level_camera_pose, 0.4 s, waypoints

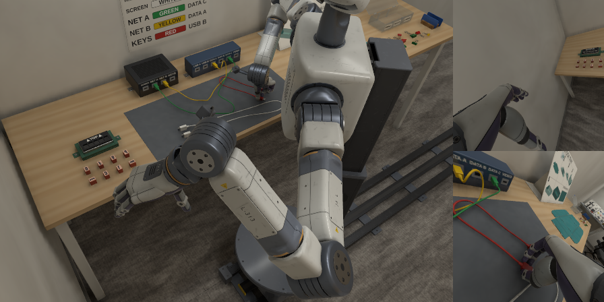R 187 1081 1273, 0 100 0, 42 0 91, 10, tips 14 33 125, 24 58 125, 7 58 125, -10 40 61, -21 40 55. L -112 619 406, 0 100 0, 99 0 -10, 96, tips 15 12 123, 21 -106 124, 4 -106 125, -13 -107 122, -28 -104 102. Base. Camera 1097, 3 75 66, 100 -4 0
R547770568500600500542500591010t500500500i500500500m500500500r500500500l500500500 L472655351500600500599500490096t500500500i500500500m500500500r500500500l500500500 B500500500

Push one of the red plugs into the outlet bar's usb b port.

R546762569500600500569500572000t504529488i498488495m499487494r500500497l500501497 L472655352
